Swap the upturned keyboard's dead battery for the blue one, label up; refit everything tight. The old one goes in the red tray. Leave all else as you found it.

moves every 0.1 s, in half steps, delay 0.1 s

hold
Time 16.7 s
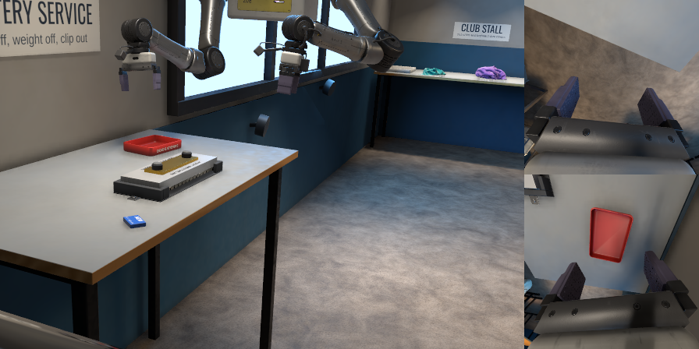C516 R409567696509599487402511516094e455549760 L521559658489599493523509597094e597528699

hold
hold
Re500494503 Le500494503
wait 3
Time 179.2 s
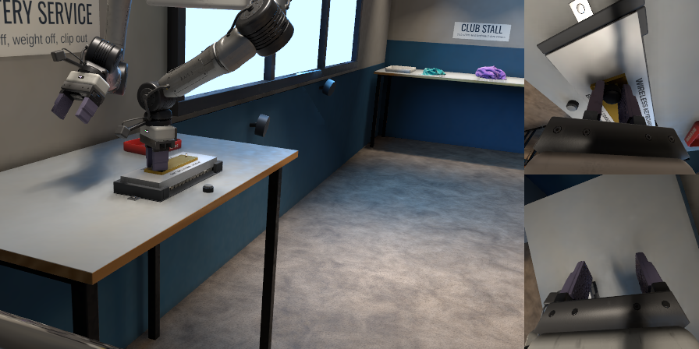C516 R388569582468577444414500550070e388556684 L438602595500600501449500586025e501511568

L500500500499574502500
L500500500499570502500
L501500498500546500500
hold
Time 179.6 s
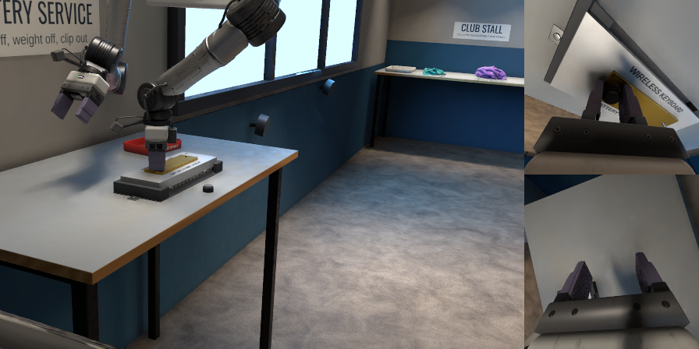C516 R388569582468577444414500550070e388556684 L438602595500600500494500600028e497506566

hold
hold
L500500500498502499517
hold
hold
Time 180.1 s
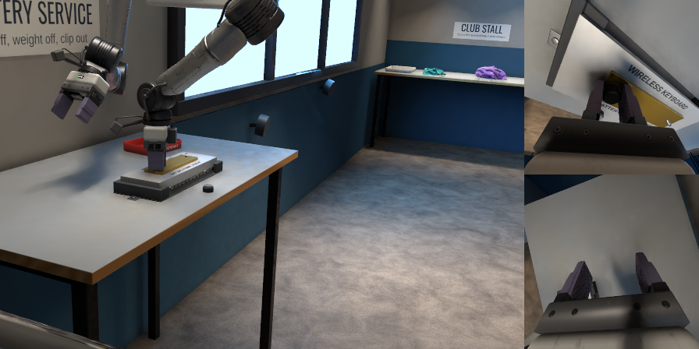C516 R388569582468577444414500550070e388556684 L438602595500600500497500600027e496505566

L500500500499502502500
hold
L500500500
hold
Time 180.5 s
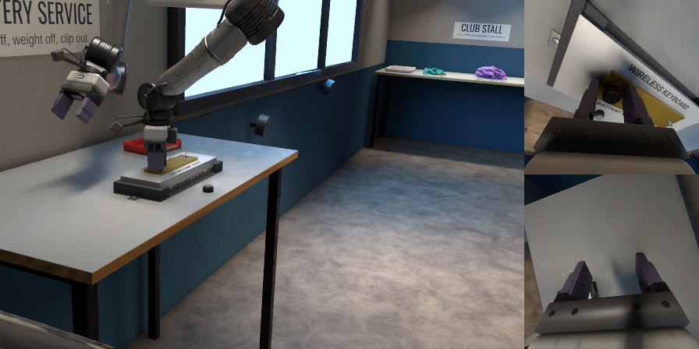C516 R388569582468577444414500550070e388556684 L438602595500600500498500600044e496505566

hold
L500492500
L500476500
L506464499500484500500
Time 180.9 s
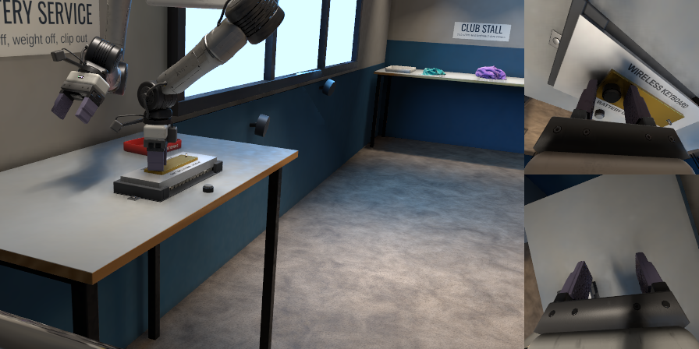C516 R388569582468577444414500550070e388556684 L438601595500600500498500600044e496504566

L517460498501456498500
L530470498501428498500
L538486499500406500500
L543498500500396500500
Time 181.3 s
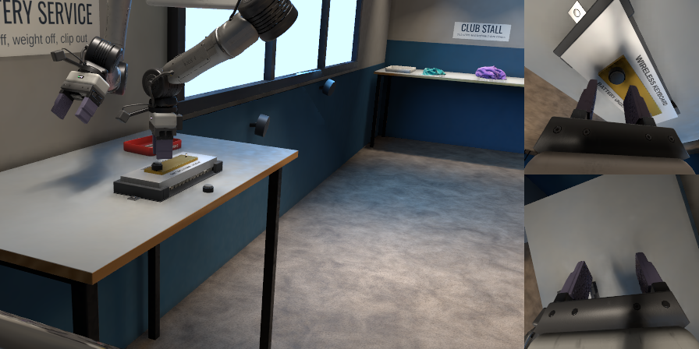C516 R388569581468577444414500550070e388556684 L443593594500600500459500591044e503503564

L544502499500394500500
L542502498500394500500
L541502499500394500500
L542502498500394500500
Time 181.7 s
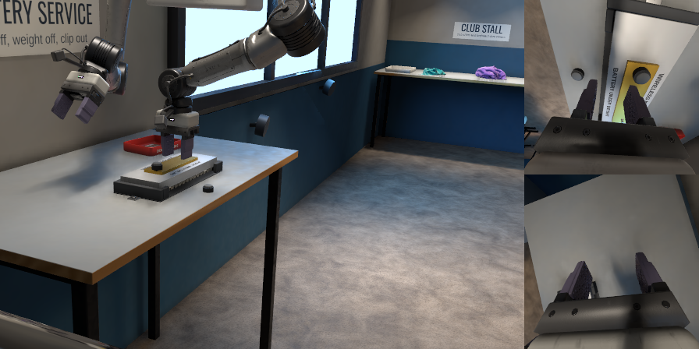C516 R388569582468577444414500550070e388556684 L452593594500600500406500534044e519510568

L542500498500394500500
L542500498500394500500e561524532
L542502498500394500500
L541502499500394500500
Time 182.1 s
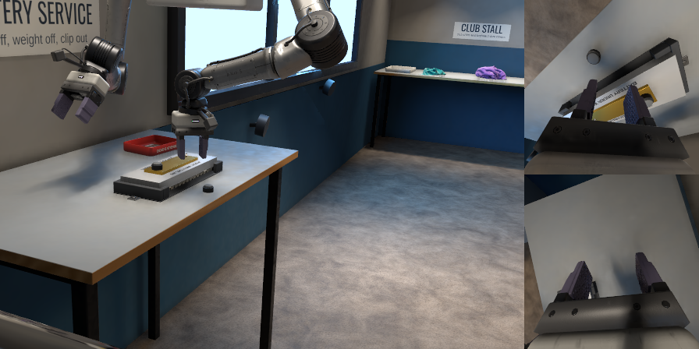C516 R388569582468577444414500550070e388556684 L461593593500600500410500456044e534517574

L541502499501394498500
L535514497500398500500
L527534498500406500500
L516546499500426500500
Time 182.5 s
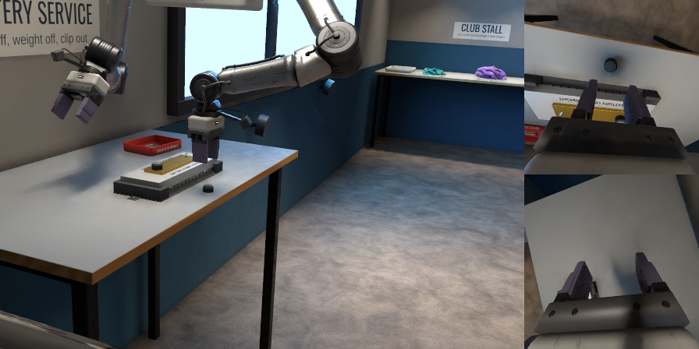C516 R388569581468577444414500550070e388556684 L470596593500600500467500406044e546522584

L504542501500452500500
L500528500500474500500
hold
hold
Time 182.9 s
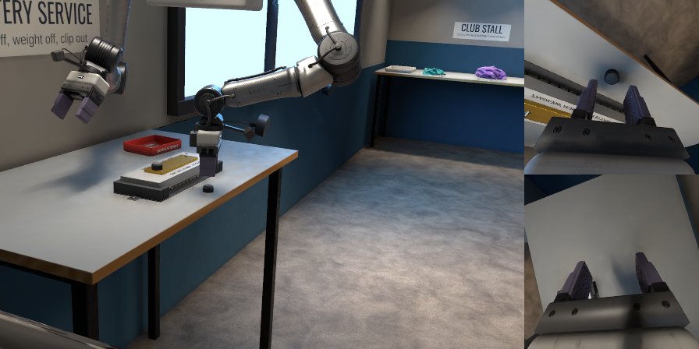C516 R388569582468577444414500550070e388556684 L471603593500600500499500400044e548528590

L500500500
hold
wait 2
L500514500500500500497
L500530500500500500497e492506501
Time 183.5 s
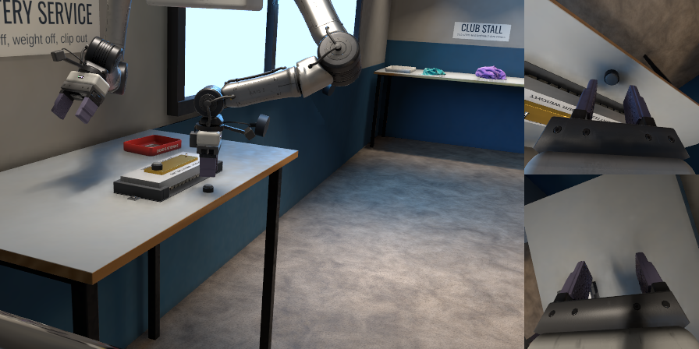C516 R388569582468577444414500550070e388556684 L471603593500600500498500400044e548528590

L502540501
L503540500
L502534501
L500524500
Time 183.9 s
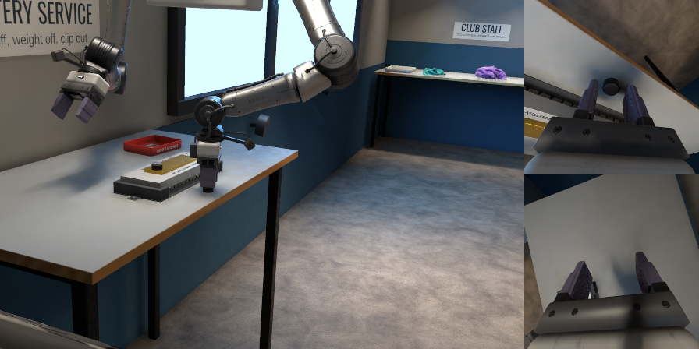C516 R388569582468577444414500550070e388556684 L471611593500600500498500400041e546530592

L498514499
L500504500
hold
hold
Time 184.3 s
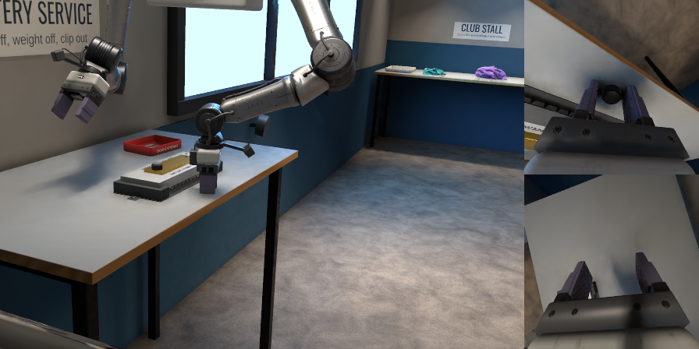C516 R388569582468577444414500550070e388556684 L471615593500600500498500400041e544531592

L501500498500500500460
hold
L500500500
hold
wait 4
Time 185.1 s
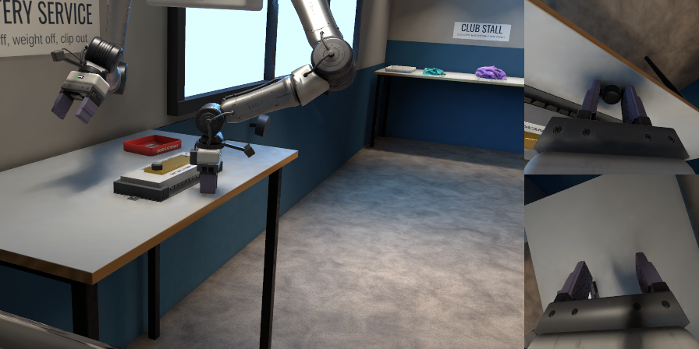C516 R388569582468577444414500550070e388556684 L471615593500600500498500400031e544531592

hold
hold
L500498500
L500484500500498500500
L500468500500492500500
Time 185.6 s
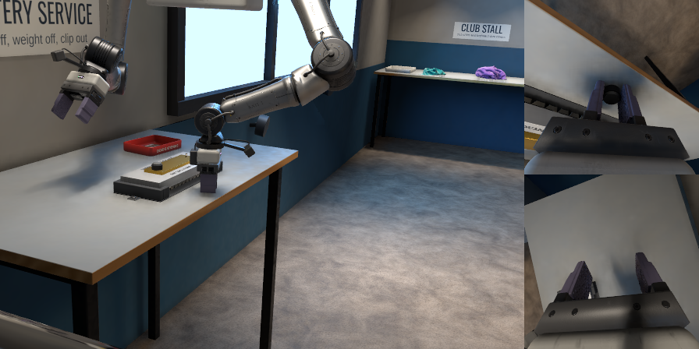C516 R388569582468577444414500550070e388556684 L471614593500600500498500400025e545531592

L501454498500462500500
L501444498500430500500
L499442502500410500500
L498444503500402500500e516510522
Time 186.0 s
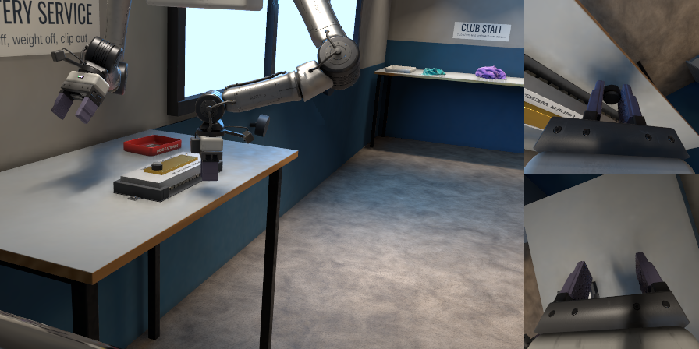C516 R388569581468577444414500550070e388556684 L471605593500600500526500403025e548531594

L494454511501400498500
L490466523501398498500
L482484539500398500500
L476496550500398500500
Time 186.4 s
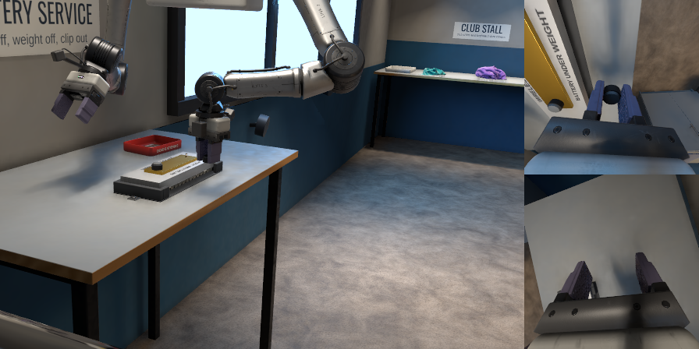C516 R388569581468577444414500550070e388556684 L470595595500600500585500447025e551535601

L474502556500398500500
L473502558498398499500e474546579
L475502559498400499500e471542583
L473502558500400500500e469540592
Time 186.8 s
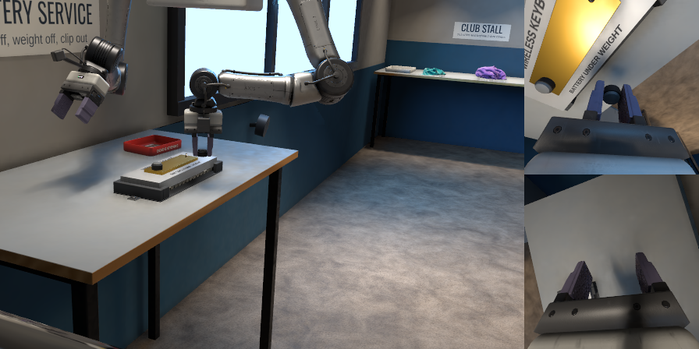C516 R388569582468577444414500550070e388556684 L465594607500600500598500521025e546545617

L473504558500398500500e466536603
L474504556500400500500e462530607
L474502556500402500500e461522609
L477502553500408500500
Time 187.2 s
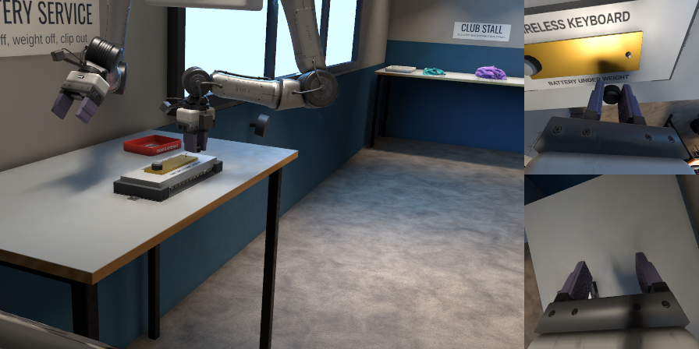C516 R388569582468577444414500550070e388556684 L459595619500600500556500583025e538553639

L482502539498428499500e461506606
L489500527498452499500e459500598
L495500514500476500500e475498562
hold
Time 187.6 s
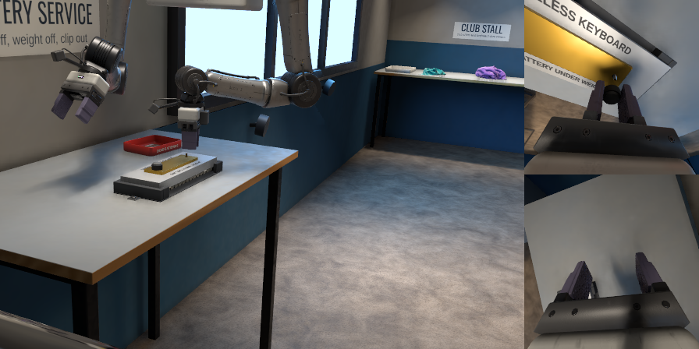C516 R388569582468577444414500550070e388556684 L455595628500600500505500600025e530555662

hold
hold
hold
hold
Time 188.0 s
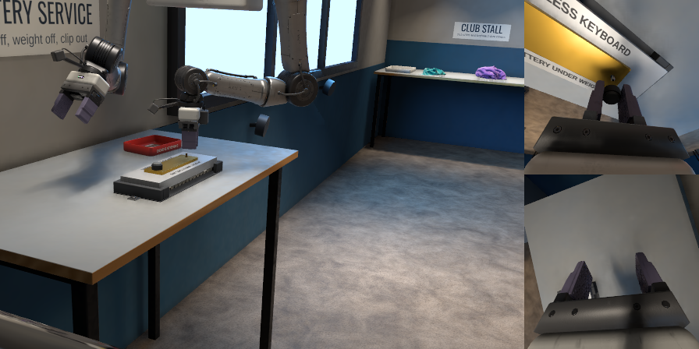C516 R388569581468577444414500550070e388556684 L455595629500600500502500600025e529555664

hold
L492506501
L486512502e481500515
L486514502e477500523
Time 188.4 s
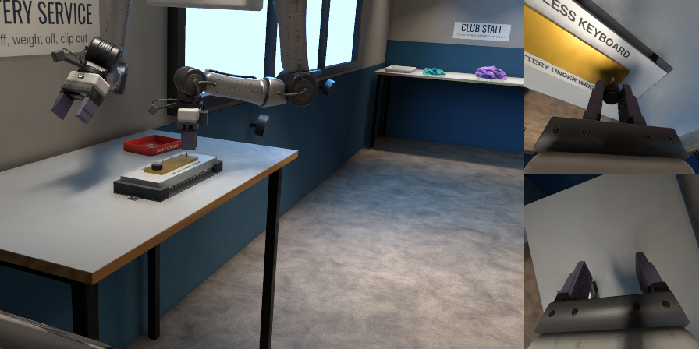C516 R388569582468577444414500550070e388556684 L454596629500600500502500600025e528555664

L490514503e482500519
L497512500e493500509
L498508499
L498508499
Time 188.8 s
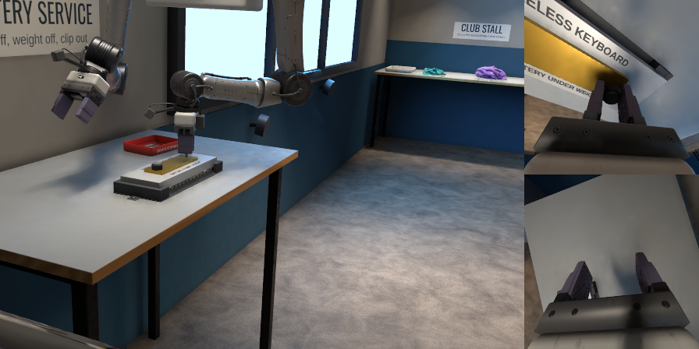C516 R388569582468577444414500550070e388556684 L453599629500600500502500600025e524555668

L500508500
L500510500
L500510500
hold
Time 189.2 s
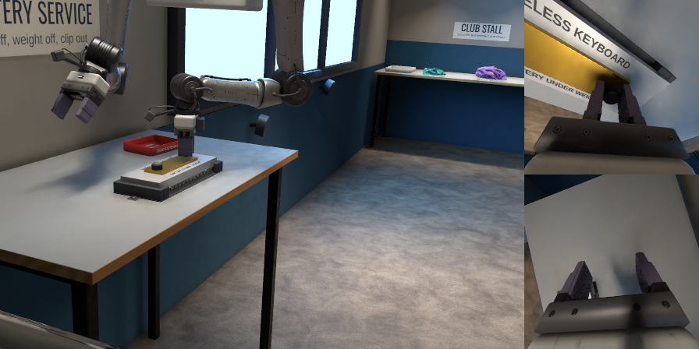C516 R388569581468577444414500550070e388556684 L453601629500600500502500600025e524555668

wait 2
L499502502499548502500
L499500502499596502500e538506418
L499500502500616500500
L499500502500616500500
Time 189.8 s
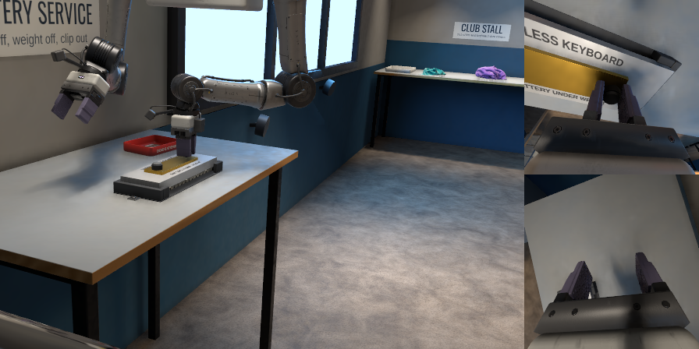C516 R388569581468577444414500550070e388556684 L453601629500600500536500593025e528555659

L499500502500616500500e526494401
L499500502500618500500
L500500500500616500500
L500500500500616500500e507482407
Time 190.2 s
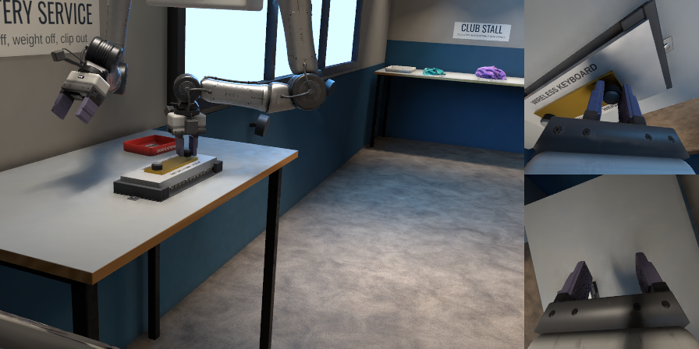C516 R388569581468576444414500550070e388556684 L453601629500600500595500533025e534554639

L500500500500616500500
L500500500500616500500
L500500500500616500500e488474415
L500500500500616500500
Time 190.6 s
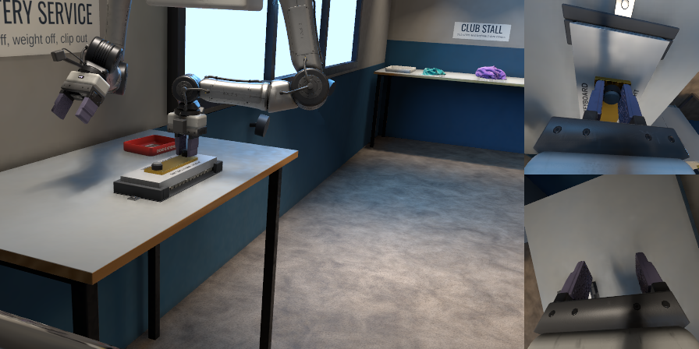C516 R388569582468576444414500550070e388556684 L453601629500600500580500439025e533549615

L500500500500616500500
L497500500500616500500
L497500500500616500500e468464427
L497500500500614500500
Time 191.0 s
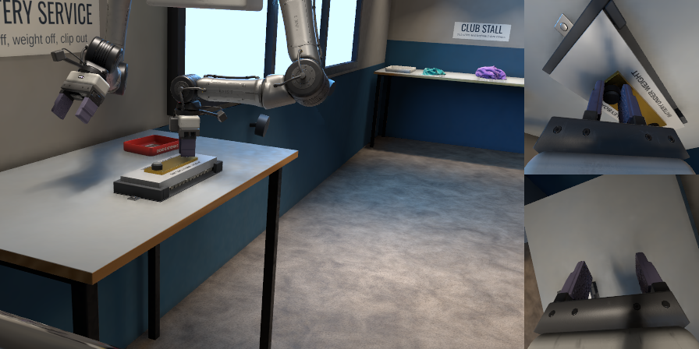C516 R388569581468576444414500550070e388556684 L453601629500600500515500401025e530544603

L497500500500614500500
L497500500500616500500e455458437
L497500500500616500500
L497500500500616500500
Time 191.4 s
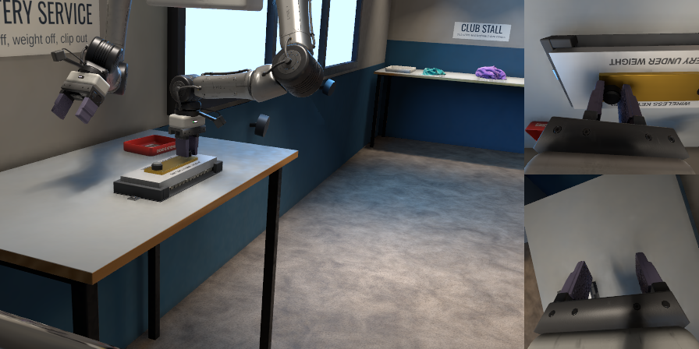C516 R388569581468576444414500550070e388556684 L453601629500600500434500425025e521535589

L497500500500616500500
L498500503500614500500e434448454
L498502503500616500500
L498502503500616500500
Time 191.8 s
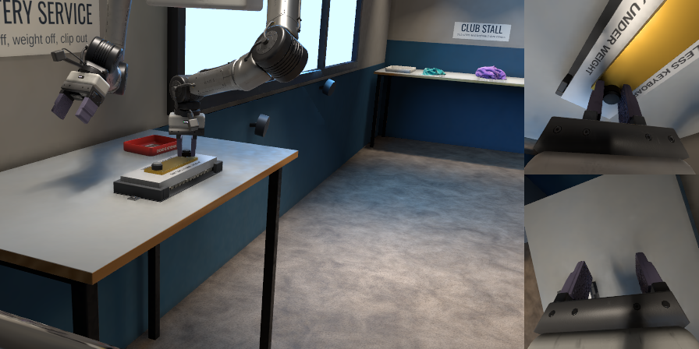C516 R388569581468576444414500550070e388556684 L453601628500600500400500502025e509525578

L498502503500614500500e436454475
L499502502500616500500e463476489
L499502502500616500500e488494499
L499502502500616500500e499502502
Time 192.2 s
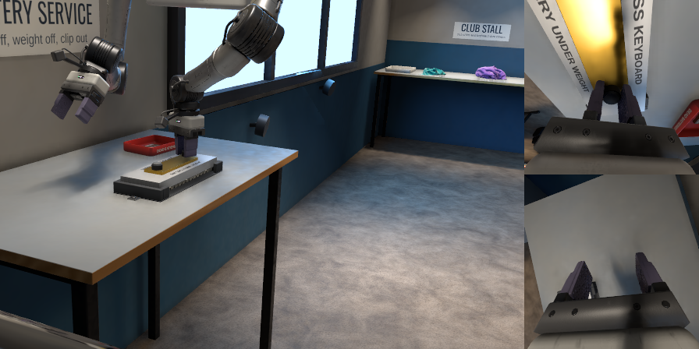C516 R388569581468576444414500550070e388556684 L453601629500600500437500578025e496515572

L500502503500616500500e502504501
L500502503500608500500e500502500
L500502503500566500500
L499500502500522500500
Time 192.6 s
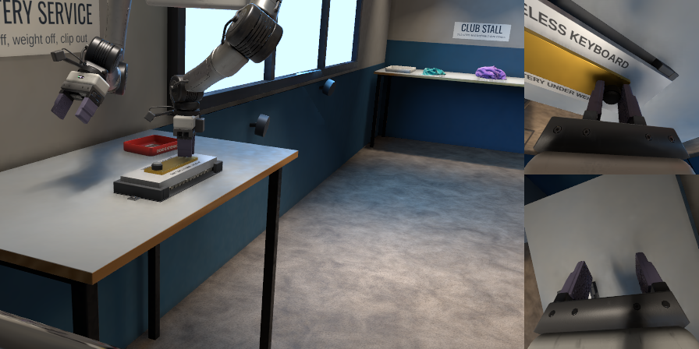C516 R388569582468577444414500550070e388556684 L453601629500600500518500598025e496515572

hold
L499500502502500501500
hold
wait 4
L499502504
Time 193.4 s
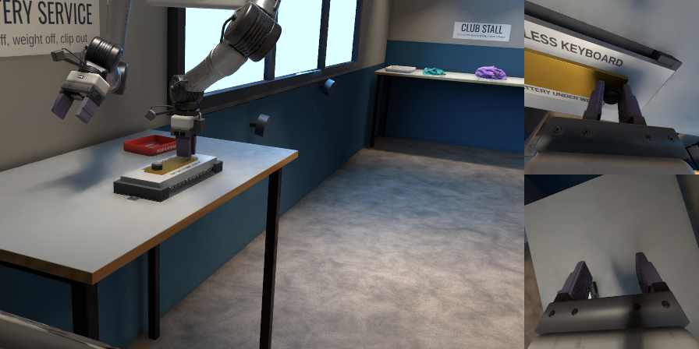C516 R388569581468577444414500550070e388556684 L453601629500600500527500596025e495515572

L499502504500500500500
hold
hold
L499502504500500500511
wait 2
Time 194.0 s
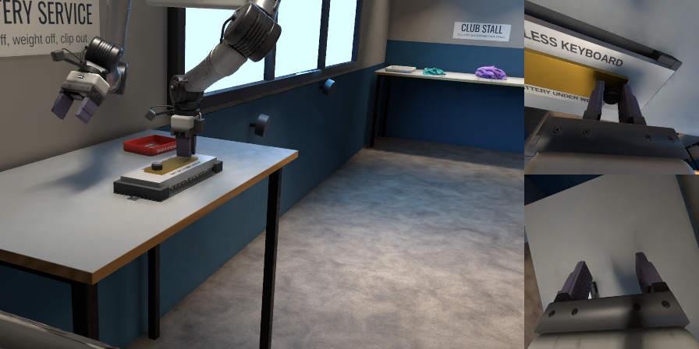C516 R388569581468576444414500550070e388556684 L453601629500600500527500596025e495515572

L499500502
L498500499500474500500e545532514
L498500499500428500500e583560529
L504502501500394500500
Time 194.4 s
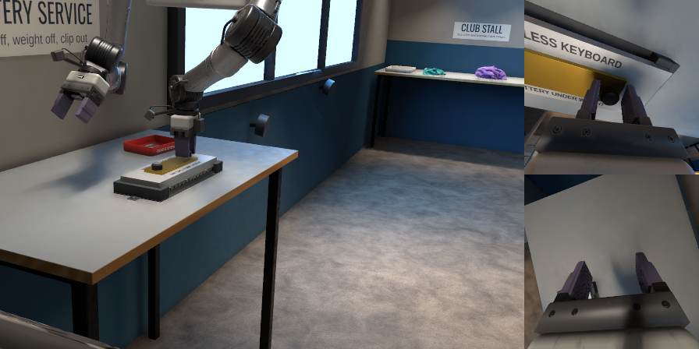C516 R388569581468576444414500550070e388556684 L452601629500600500520500598036e498517573

L503500500500384500500
L500500497500384500500
L501500498500384500500
L502500501500384500500
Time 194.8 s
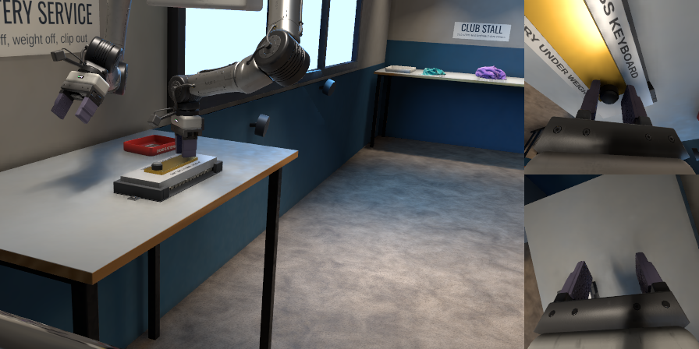C516 R388569581468577444414500550070e388556684 L452601629500600501442500581036e514530582

L500500500500386500500
L498500499498386499500
L500502500498384499500
L499502502500384500500
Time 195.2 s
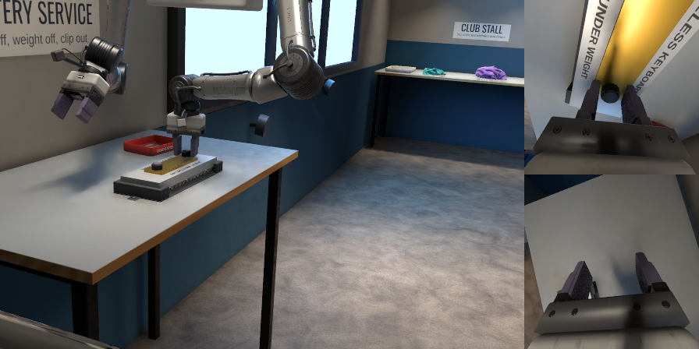C516 R388569582468577444414500550070e388556684 L452601629500600501400500508036e525539594

L500500500500386500500
L500500500498384499500
L500500500498384499500
L500500500499386502500
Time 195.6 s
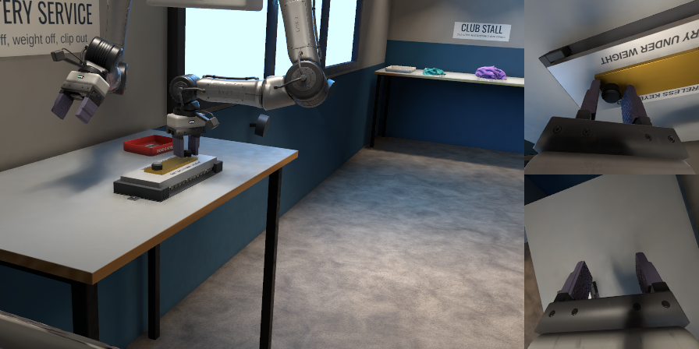C516 R388569581468577444414500550070e388556684 L452601629500600500430501428036e531547610

L500500500499384502500
L500500500500386500500
L499500502500384500500
L500500500500384500500
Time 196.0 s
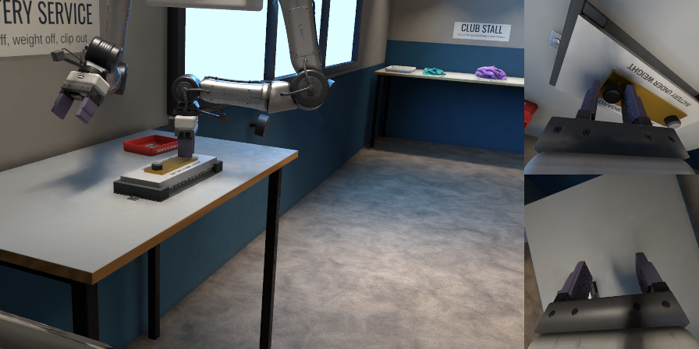C516 R388569582468577444414500550070e388556684 L453601629500600500510500400036e534552628

L500500500500384500500
L500500500498386499500
L499500502498386499500
L499500502500386500500
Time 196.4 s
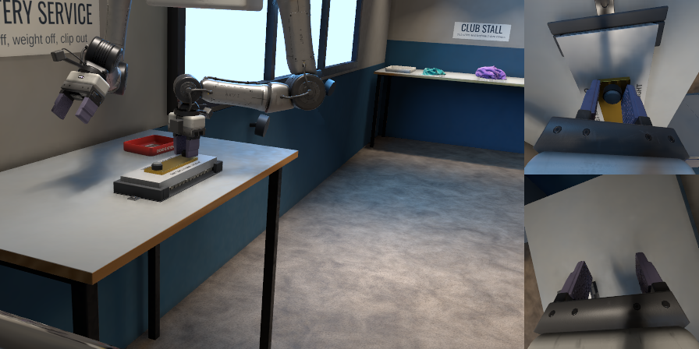C516 R388569582468577444414500550070e388556684 L453601629500600500583500444036e532555648

L500500500500386500500e464494591
L498500499498384499500
L498498499498386499500
L499498502499386502500e441480589
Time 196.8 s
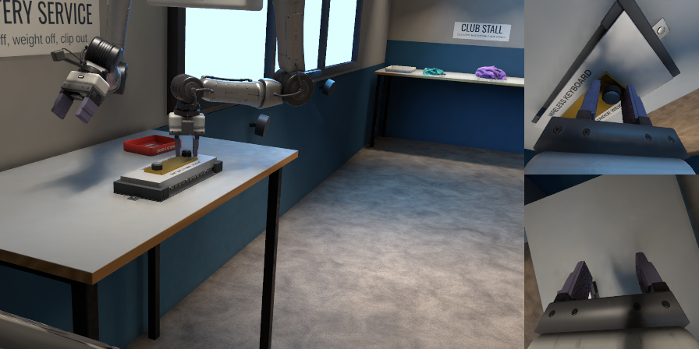C516 R388569581468577444414500550070e388556684 L453601629500600500596500527036e524554669

L500500500499384502500e439476579
L498500499498386499500e438474566
L498500499498384499500e450478548
L498498499500410500500e481492518
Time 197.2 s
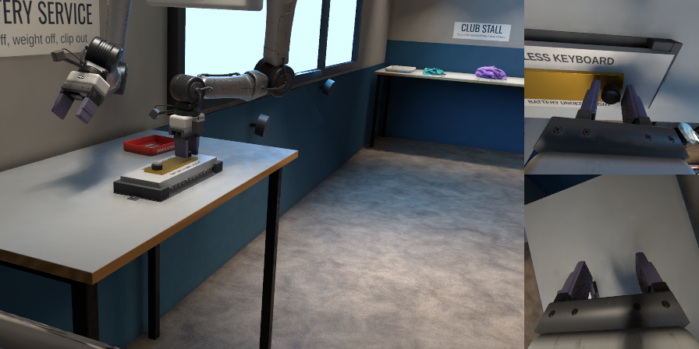C516 R388569582468577444414500550070e388556684 L453601629500600500541500591036e510549687

L501498498500458500500
hold
hold
L499500502500500500464
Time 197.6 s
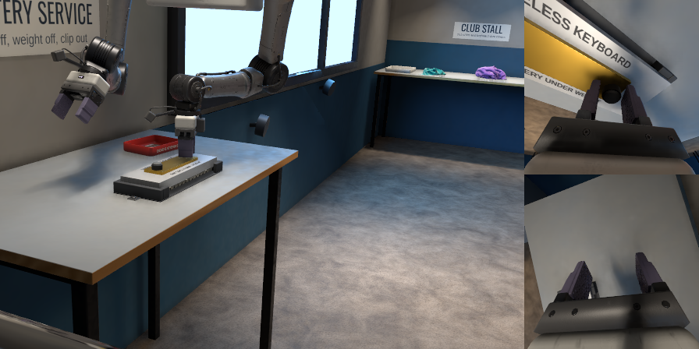C516 R388569581468577444414500550070e388556684 L453601629500600500501500600036e508548689

hold
hold
hold
hold
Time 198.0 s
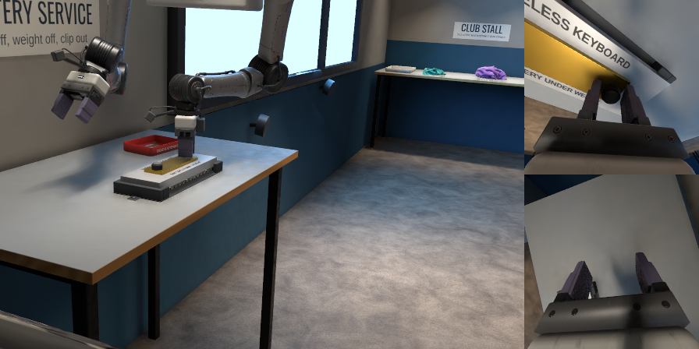C516 R388569582468577444414500550070e388556684 L453601629500600500501500600029e507548689

hold
L499500502500510500500
L499500502500550500500e537516465
L499502502500592500500
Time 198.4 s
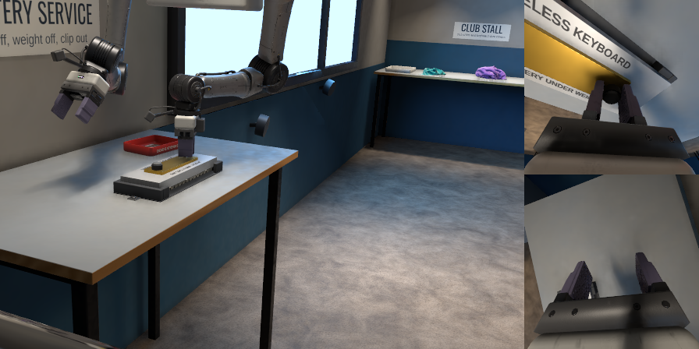C516 R388569581468577444414500550070e388556684 L453601629500600500504500600027e508548689

L499502502500612500500e571528418
L499502502500614500500
L499502502500616500500
L497502500500616500500e552512401
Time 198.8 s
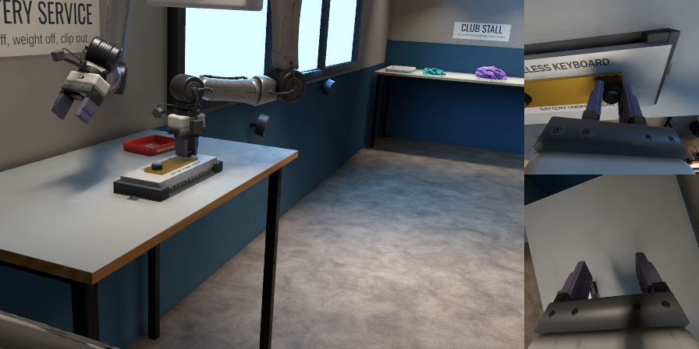C516 R388569581468576444414500550070e388556684 L453601629500600500572500570027e522554673

L497502500500618500500
L497502500500616500500
L497502500500616500500
L497502500500616500500e522494400
